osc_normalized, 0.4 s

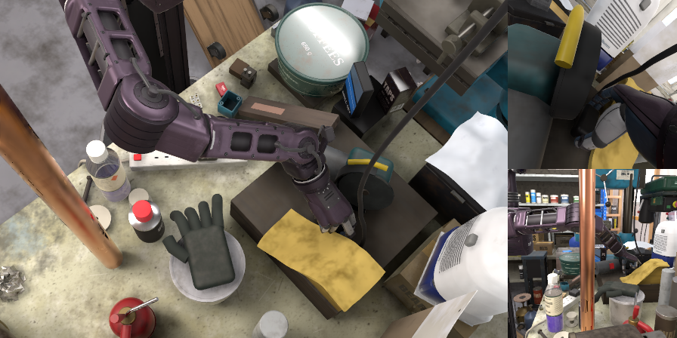R 630 -67 117, 14 0 -99, 99 -1 14, 55, tips 13 5 105, 20 72 106, 6 73 105, -8 34 53, -17 33 48. Camera 702 -418 1083, -23 30 -93, 68 73 6

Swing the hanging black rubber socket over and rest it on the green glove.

[-0.138, -0.004, 0.231, 0.000, 0.000, 0.000, 0.02, 0.005, 0.007, -0.005, 0.000, -0.006, -0.003, -0.002, -0.007, -0.003, 0.001, -0.001, -0.015, -0.001, 0.000, -0.014]
